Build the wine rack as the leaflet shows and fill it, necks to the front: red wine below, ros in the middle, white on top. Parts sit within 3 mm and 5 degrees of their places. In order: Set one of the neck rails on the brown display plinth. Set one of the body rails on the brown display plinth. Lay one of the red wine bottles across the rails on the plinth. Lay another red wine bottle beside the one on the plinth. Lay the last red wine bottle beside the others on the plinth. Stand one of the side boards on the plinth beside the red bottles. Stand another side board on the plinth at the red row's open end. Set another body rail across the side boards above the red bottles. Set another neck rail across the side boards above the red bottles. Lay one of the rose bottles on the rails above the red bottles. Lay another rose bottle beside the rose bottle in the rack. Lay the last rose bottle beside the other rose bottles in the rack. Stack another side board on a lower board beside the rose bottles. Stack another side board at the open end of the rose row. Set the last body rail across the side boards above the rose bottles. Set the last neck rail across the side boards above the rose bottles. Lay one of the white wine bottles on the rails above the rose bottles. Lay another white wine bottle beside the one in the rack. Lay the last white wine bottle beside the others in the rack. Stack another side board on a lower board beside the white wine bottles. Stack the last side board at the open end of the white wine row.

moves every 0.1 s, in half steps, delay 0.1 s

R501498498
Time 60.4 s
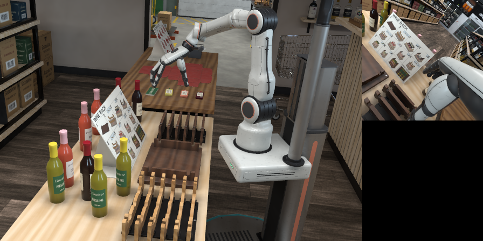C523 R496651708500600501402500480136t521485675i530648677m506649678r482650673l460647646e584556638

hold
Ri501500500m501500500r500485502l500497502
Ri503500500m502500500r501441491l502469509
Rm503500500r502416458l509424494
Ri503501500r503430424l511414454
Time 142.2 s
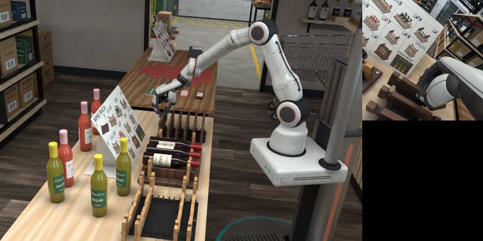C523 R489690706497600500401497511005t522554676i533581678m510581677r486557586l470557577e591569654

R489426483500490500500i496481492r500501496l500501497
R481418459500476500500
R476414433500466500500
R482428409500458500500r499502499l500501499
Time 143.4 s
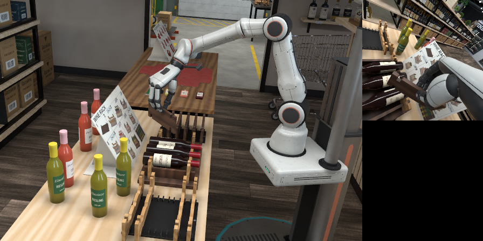C523 R489661651498600500422498437005t522554676i533580678m510581677r486561579l469560572e601560636

R527500374496454498500
R527500374496454498500
R527502374496452498500
R529502375496452498500
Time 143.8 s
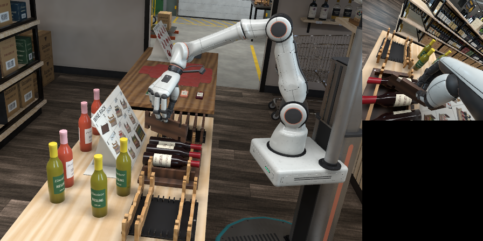C523 R494661624499600499448499414005t522554676i533580678m510581677r486561579l469560572e601559631

R527504379497452501500
R524508398497458501500
R519514420496468498500
R513524453496482498500
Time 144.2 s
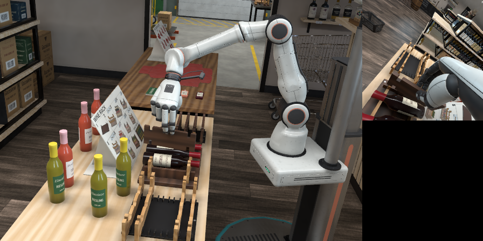C523 R499663599499600500481500402005t522554676i533580678m510581677r486561579l469560572e598560626

R507530483496494498500
R504520497
R502506501
hold
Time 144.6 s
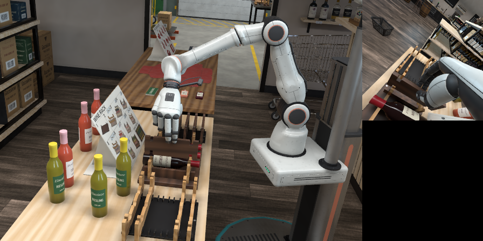C523 R501668592500600499489499401005t522554676i533580678m510581677r486561579l469560572e594562624

hold
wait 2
R502500501
hold
R503498504
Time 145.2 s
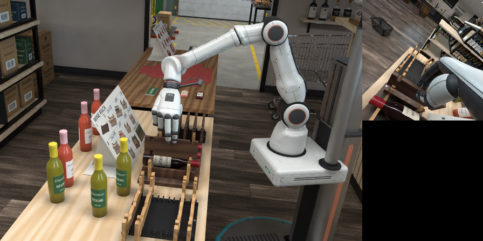C523 R501668592500600498489498401005t522554676i533580678m510581677r486561579l469560572e594562625

hold
hold
R500512500497498501500
R497526501496498500500
